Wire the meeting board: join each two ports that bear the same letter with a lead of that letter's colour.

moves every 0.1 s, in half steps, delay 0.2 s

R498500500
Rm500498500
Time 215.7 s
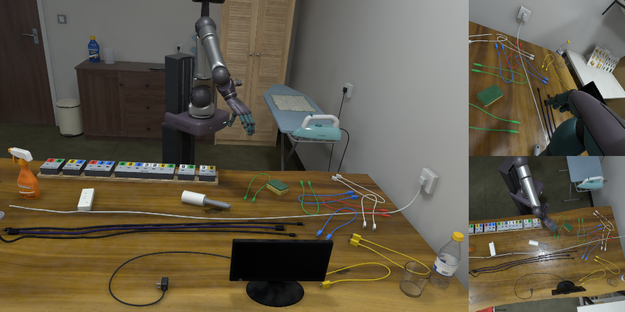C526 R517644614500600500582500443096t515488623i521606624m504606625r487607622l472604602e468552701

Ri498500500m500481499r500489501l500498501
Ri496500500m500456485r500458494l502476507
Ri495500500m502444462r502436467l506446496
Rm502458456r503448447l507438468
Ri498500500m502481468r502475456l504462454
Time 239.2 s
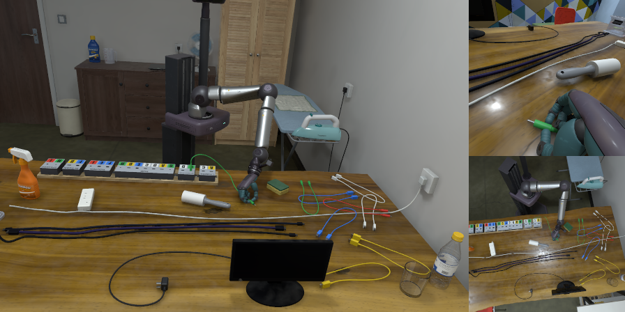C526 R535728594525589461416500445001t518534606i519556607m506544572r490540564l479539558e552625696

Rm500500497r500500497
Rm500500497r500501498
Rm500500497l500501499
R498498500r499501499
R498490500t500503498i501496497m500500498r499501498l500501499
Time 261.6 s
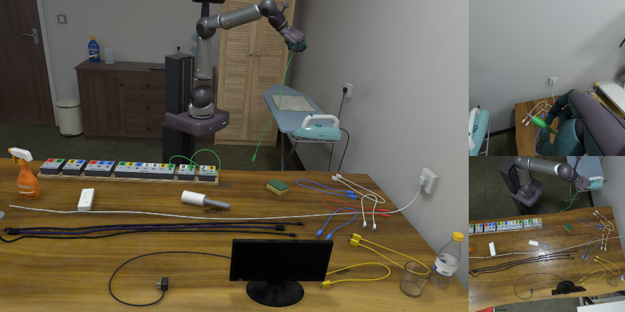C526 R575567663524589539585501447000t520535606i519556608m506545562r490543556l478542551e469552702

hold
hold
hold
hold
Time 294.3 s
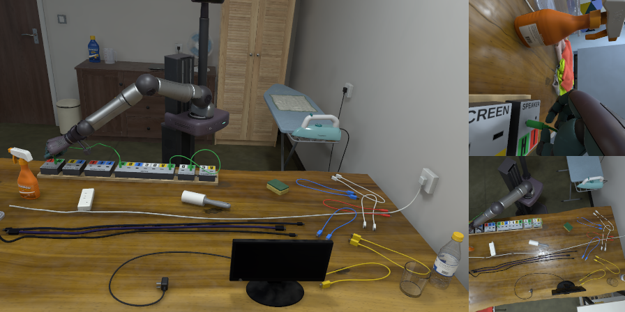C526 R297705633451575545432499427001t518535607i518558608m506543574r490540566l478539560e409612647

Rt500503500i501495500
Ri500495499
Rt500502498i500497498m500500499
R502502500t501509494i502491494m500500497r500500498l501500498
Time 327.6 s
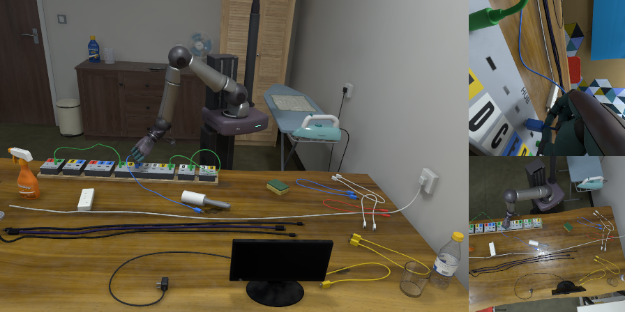C526 R393706635433574497504500400000t517536606i519553607m507543566r490540560l479541553e444581653

Rm500501497r500501498l500501498
hold
Rr500501499
R502508502t502507496i501494497m500500501r500500501l500500501
R502500500t501498499i499505500m500500504r500499504
R512482499t500490501i498515501m500499510l500499505
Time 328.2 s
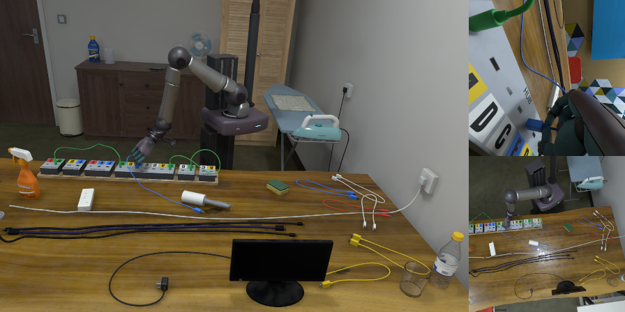C526 R393706635433574497504500400000t517536606i519553607m507544563r490541558l478542551e444581653

R528460500t500487501i498517501r500500507l501497505
R546432502i498513501r499501505l501498506
R562418505t500495500m500500503
R550432503t500499500i500501500r500500502
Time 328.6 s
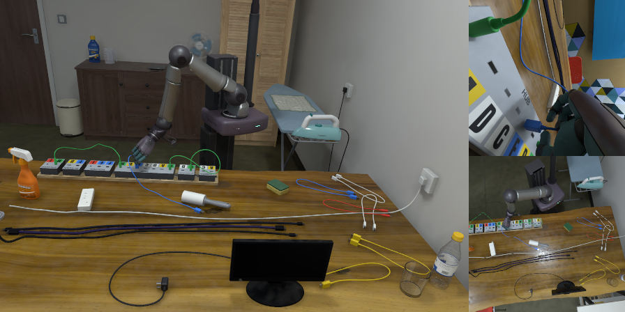C526 R396702635434575498504500400014t517526606i517568607m507543572r490540564l479539556e448575654

R530462502l500500501
hold
hold
hold
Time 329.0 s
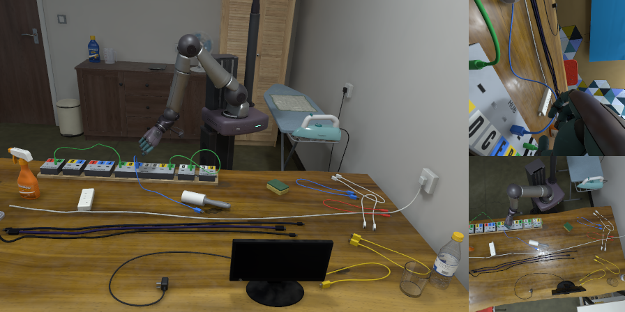C526 R403692635433574498504500400018t517524606i517570608m507543574r490540566l479539559e455567655

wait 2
Rt500499503i499502504
Rt501491511i498511513
Rt500478517i498525517
Rt499469514i499527512
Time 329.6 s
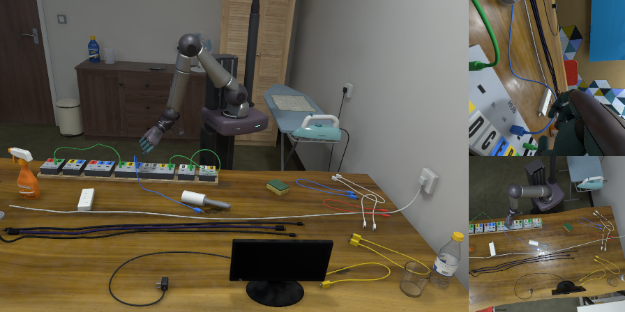C526 R403692635433575498504500400022t517521610i516574613m507543574r490540567l479539560e455567655

Rt498474506i500522503
Rt498485500
Rt499494499i501504499
Rt499498499
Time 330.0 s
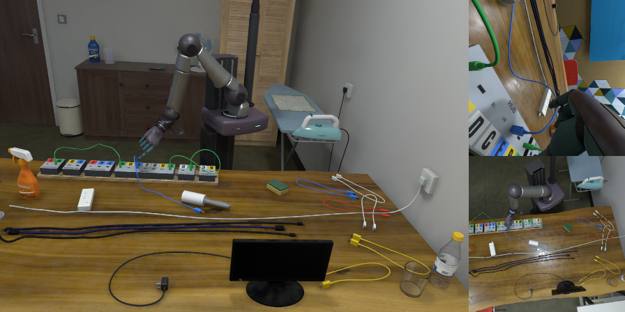C526 R403692635433575498504500400070t516489623i515604624m507543574r490540567l479539560e455567655

hold
R502498500t500505501i500496501
R502486500t500516502i500488502
R504470498i500488501e521474515
R517452485500504502500i500488500e545456512
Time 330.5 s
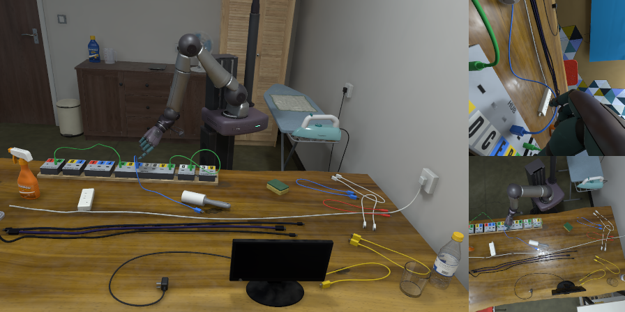C526 R403692635433575498504500400068t515490623i515602625m507543574r490540567l479539560e456566655

R538442468500512502500i500490500
R561460449500516502500i500489500
R577486436500518502500t500501498i500489500
R584510429500518504500t500506499i500489500
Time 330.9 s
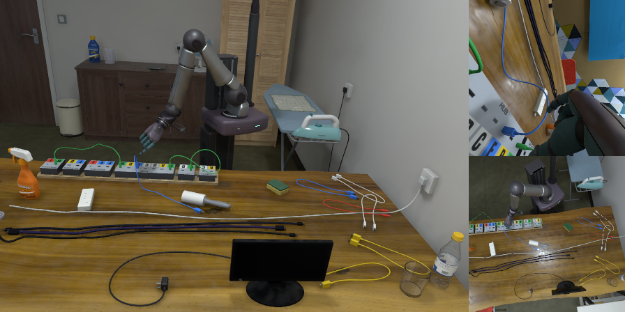C526 R407684632433574500500500400045t515505626i516586626m507543574r490540567l479539560e466558655

R586518427500516504500t500509500i500488500
R588518425500516504500t500510500i500495500
R590518425500516502500t500510500i500494500
R592518423500516502500t500510500e578516430
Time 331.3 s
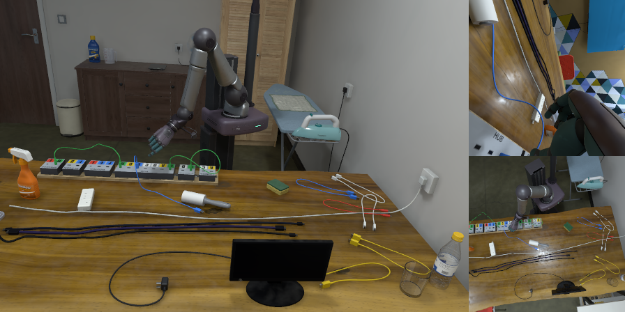C526 R421685619432573507490500401032t515511625i516572626m507543574r490540567l479539560e476560642

R592518423500516502500t500510500e583518435
R592518421500516502500t500503499i500494499m500500499r500500499e587520439
R594518419500516502500t499502500i499500500m499500500e591522445
R596520419500516500500t500502500
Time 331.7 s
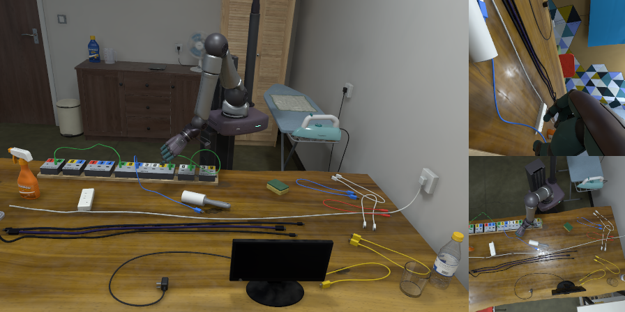C526 R437688606432572514480500402018t515523625i516568626m507543574r490540567l479539560e491563630

R598520419500516500500
R602522416500518500500t500502500i500501500e584532461
R604524414500518500500e574536462
R609526408500520500500e564544463
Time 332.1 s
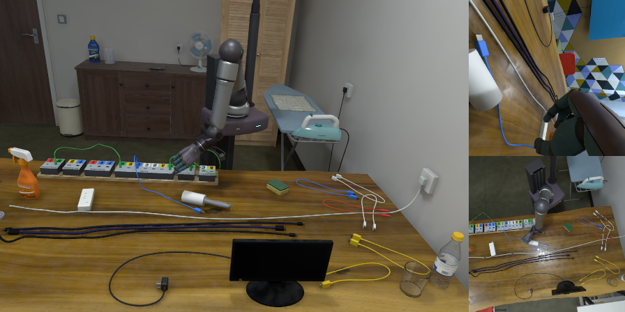C526 R454692591433572520471500404016t515525625i515568626m506543574r490540566l479539560e507567622

R613532404500520500500e556554459
R609544408500522500500
R598560419500522500500
R569564444500516500500
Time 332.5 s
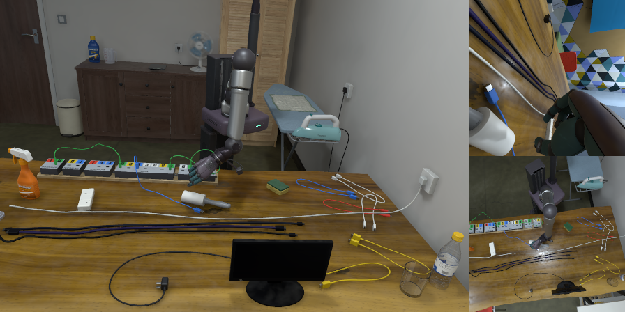C526 R474697574436571528460500408016t515525625i515568626m506543574r490540566l479539560e517576615

R538556470
R513536489
hold
hold
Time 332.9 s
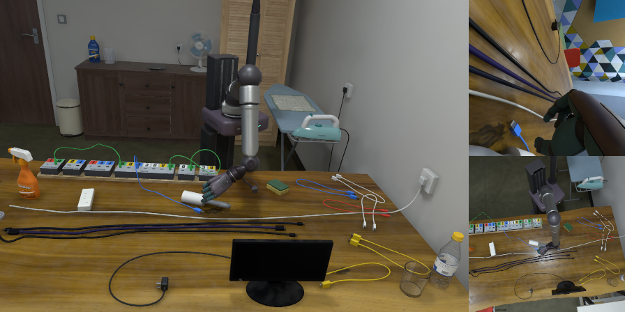C526 R486708565438571534452500412016t515525625i515568626m506543574r490540566l479539560e521588608

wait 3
R498498502
R496498504
hold
hold
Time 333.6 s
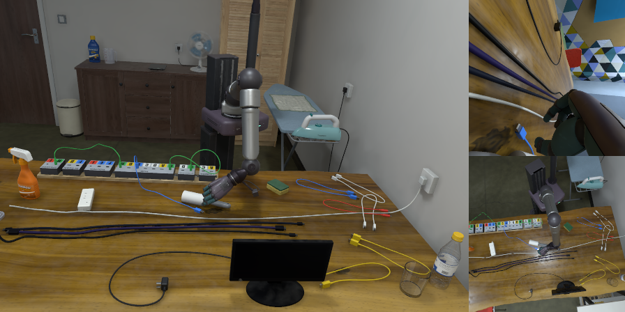C526 R486709565438571533453500412016t515525625i515568626m506543574r490540566l479539560e521589608

hold
R475522515500502500500
R453544527
R451564529500502498500
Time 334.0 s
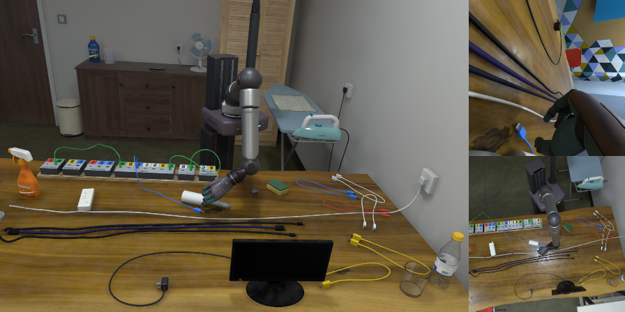C526 R485710565438571533452500412016t515525625i515568626m506543574r490540566l479539560e521589607

R471566518
R488556509
R496544504
R500524502
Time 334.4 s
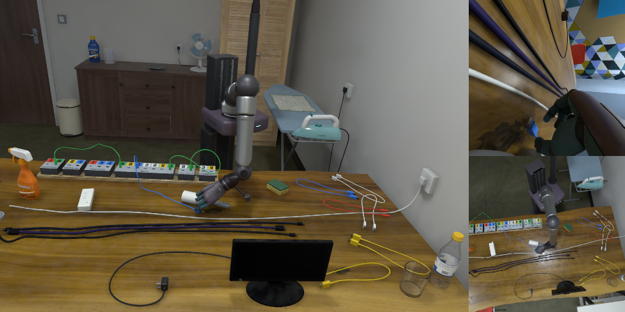C526 R478721569439572534451501413016t515525625i515568626m506543574r490540566l479539560e519597604

hold
hold
Rt500506500i500494500
hold
Ri500494500
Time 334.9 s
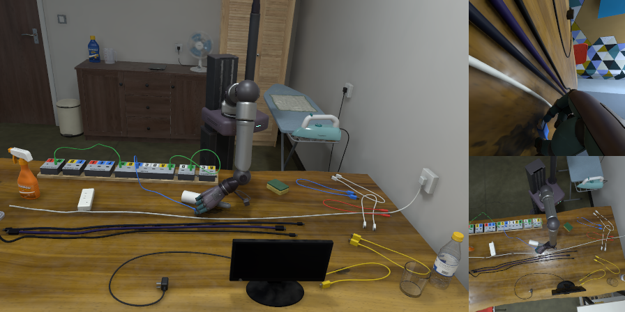C526 R478724569439572534452500413015t515525625i515568626m506543574r490540566l479539560e520600603

Rt501505500i501492500
Rt500505500
Rt500505500i501491499
Rt500501500i501491499
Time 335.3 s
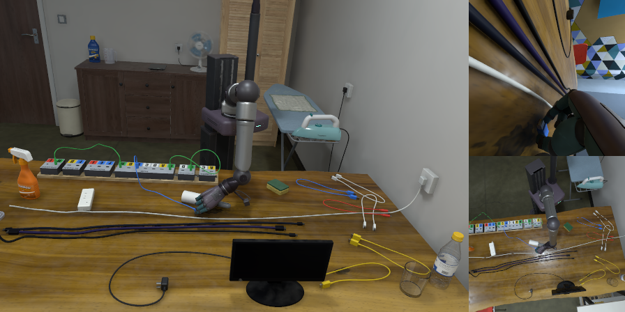C526 R478724569439572534452500412005t515533625i515562627m506543574r490540566l479539560e520600603

Rt501507498i502488497m500500499l500500499
Rt502514495i503482494m501500497r500500497l500500498
Rt502520492i504478491l501500497
Ri504479491m500500497r500500497
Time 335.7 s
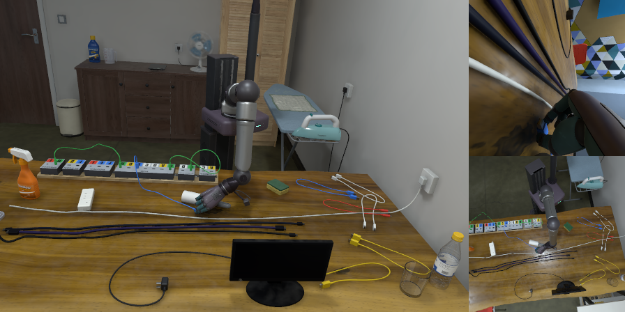C526 R478724569439572534452500412003t515533625i515559627m506543573r490540565l479539559e520600603

Rt502521493i504478491m500500497r500500497l501501497
Rt502520493m500500497r500500497
Rm500500497r500500497l500500498
Rm500500497r500500497l500500498
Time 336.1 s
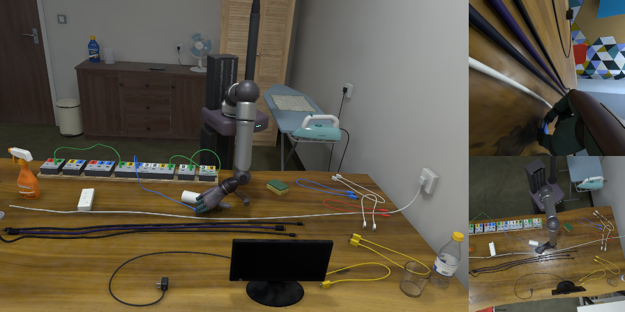C526 R478724569439572534452500412002t515534624i516559626m506543570r490540562l479540556e520600603

hold
Rm500500497r500501498l500501498
R500492504
R498480504m500500497r499501498
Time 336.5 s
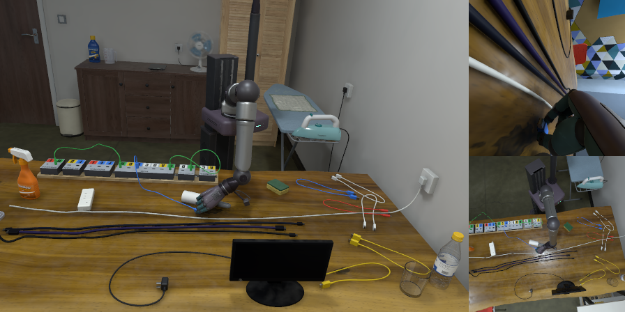C526 R478724569439572534452500412002t515534624i515559626m506544567r491540559l479540553e520600603

R492456502t502517495i503480493m500501498l500501499
R480434503t502511497i502486496m500501498r499501499
R454424504t502510497i502488496l500501499
R428426508r500502499
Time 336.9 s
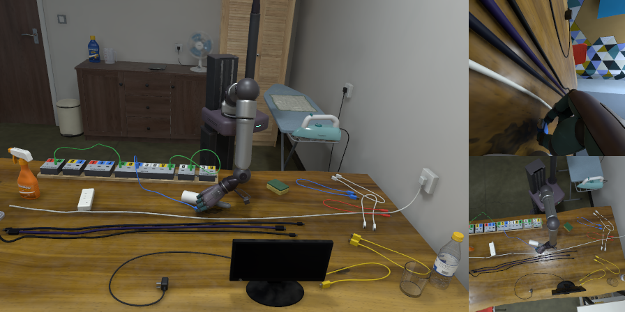C526 R478719569439572534452500412003t515534624i515559626m507544564r490541557l479541552e519594605

R404446511t501511497i502488496
R390468512t501512497
R384496512
R386516512
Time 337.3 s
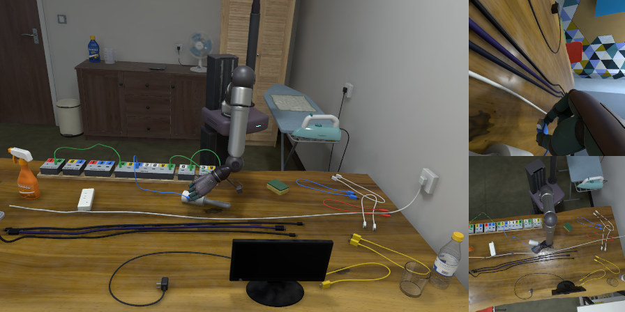C526 R465708570439572534452500413004t515533625i516559626m507545563r490543556l478542551e511585609

R402544509
R422564508
R450570507
R472562505t501514496i502487496
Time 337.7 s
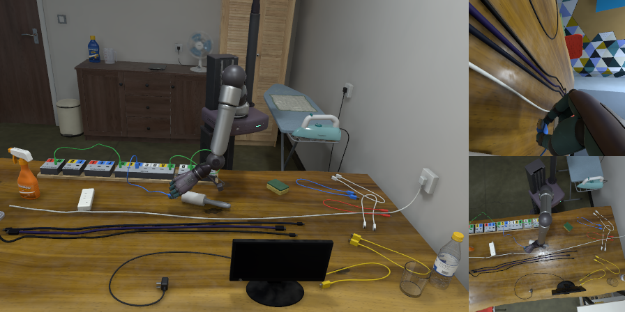C526 R446712572440572534451501413004t515533625i516559626m507545563r490543556l478542551e503591606

R488544503t501512497i502489497
R496528502
R500514502i502488496
hold
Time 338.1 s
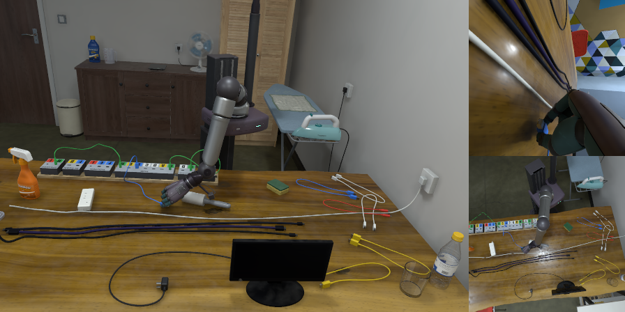C526 R441722572439572534452501413003t515534625i516560627m507545563r490543556l478542551e501600603

hold
hold
Rt501506498i501494498
Rt500499500i501500500
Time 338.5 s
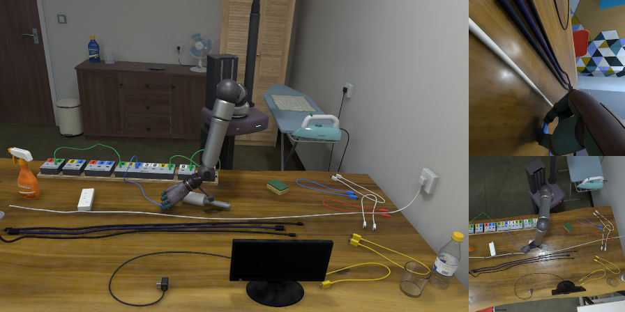C526 R441724572439572534452500412004t515533625i515560626m507545563r490543556l478542551e501601603

Rt500498500i500502500
Rt500496500i500504500
Rt500491499i499511499m500500502r500499502l500499501
Rt500491499i499512499m500498504r500497503l501497503
Rt500496500i499510499m500499507r500498506l501498505
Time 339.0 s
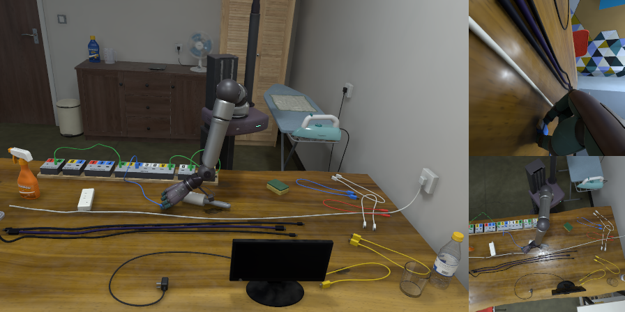C526 R441724572439572534452500413008t515530625i516561626m507545563r490543556l478542551e501601603

Ri500503499m500500506r500499504l500499503
Rt500502500i500498500m500500506r500500503l500500502
Ri500496501m500500505r500500502l500500502
Rm500500502r500500502
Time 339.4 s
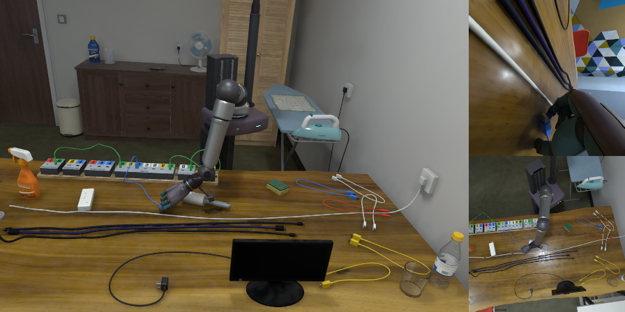C526 R441724572439572534452501412019t515524625i515572625m507544570r490541561l478539555e501601603

Ri500498500m500500502r500500502
Rr500500502l501500502
Ri500499499r500500502
Rr500500502
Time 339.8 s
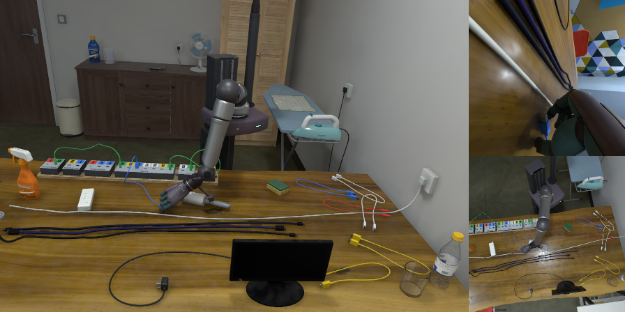C526 R441724572439572534452501412016t515525624i515569626m507543574r490540564l478539557e501601603

R500490502l500500501
R500474502498500500500
R498442502490500503500
R496406506480500503500
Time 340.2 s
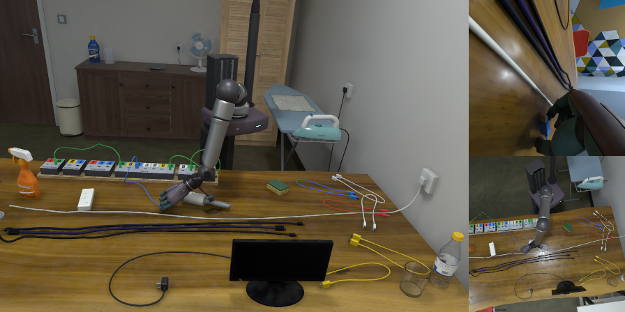C526 R441722572439572534452500412015t515525624i515568625m507543574r490540566l479539559e501599603

R495390510468500504500e502414538
R493398514458498502500e490420541
R489422517450496501500
R487446519446492497500
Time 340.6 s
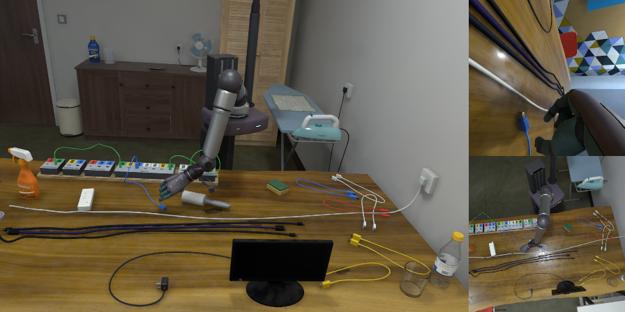C526 R440708573438575524452488413015t515525624i515568625m507543574r490540566l479539559e501585609

R483464521445490489500
R481474521445486483500
R477482521447482475500
R477486521450480469500e392498540
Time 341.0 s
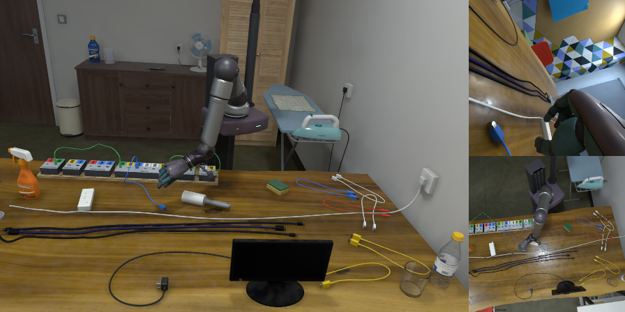C526 R437698575440580496455462419015t515525624i515568625m507543574r490540566l479539559e492580614

R475492521456478460500
R473494521462478456500
R473498521465478452500
R473500521471478447500
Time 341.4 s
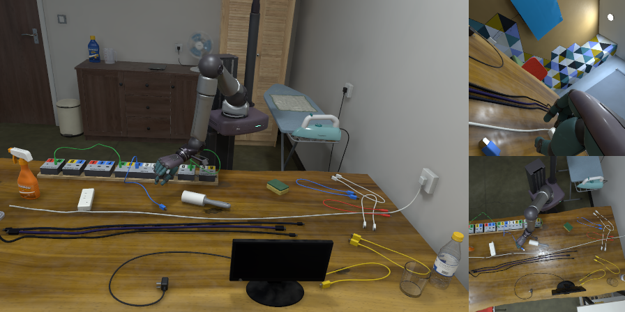C526 R433696577462585463455448428015t515525624i515568625m507543574r490540566l479539559e474580622

R473504519479480443500
R471506518485480441500
R473510515493482438500
R475512515499486440500
